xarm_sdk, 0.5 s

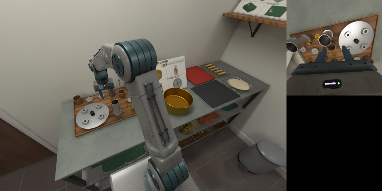R 566 127 1032, 0 0 -100, 9 100 0, 52. Base. Head -23 44. Camera -1 118 1545, 66 -28 -70, -39 -92 0
arm.set_servo_cartesian([565.8, 127.4, 1032.1, -179.9, 0.2, 175.0])
arm.set_gripper_position(402)
base.move(0.0, 0.0, 0.0)
head.move(-23.1, 44.4)

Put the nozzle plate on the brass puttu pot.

arm.set_servo_cartesian([609.5, 234.2, 975.4, -180.0, 0.4, 173.4])
base.move(-0.1, 0.0, 0.0)
